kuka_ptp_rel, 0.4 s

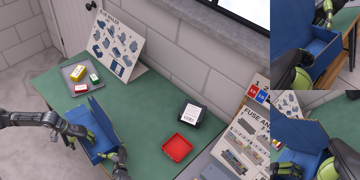R joints 35 39 -47 94 86 -35 45, 512 -48 918, -16 91 -39, 98 10 -17, 91, tips 17 -6 124, 21 100 126, 4 100 125, -12 100 121, -28 99 105. L joints 33 37 -47 114 46 -64 28, 439 65 867, -8 -24 -97, -86 51 -5, 78, tips 14 -2 124, 21 -92 126, 4 -97 125, -13 -98 121, -28 -94 108. Torso joints 434. Base. Camera 236 -541 2012, 43 47 -77, 74 -67 0

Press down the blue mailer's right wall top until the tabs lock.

R: PTP_REL {A1 0.16, A2 -0.54, A3 0.29, A4 -1.03, A5 2.34, A6 -0.80, A7 -3.01}
R: GRIP(77.0)
R: SET_index({index_x 0.5, index_y -0.5, index_z -0.6})
L: PTP_REL {A1 -0.44, A2 -0.07, A3 0.07, A4 1.06, A5 -1.56, A6 -0.73, A7 1.96}
L: GRIP(74.0)
L: SET_middle({middle_x -0.8, middle_y 3.0, middle_z 0.6})
L: SET_ring({ring_x 1.0, ring_y 3.8, ring_z 0.2})
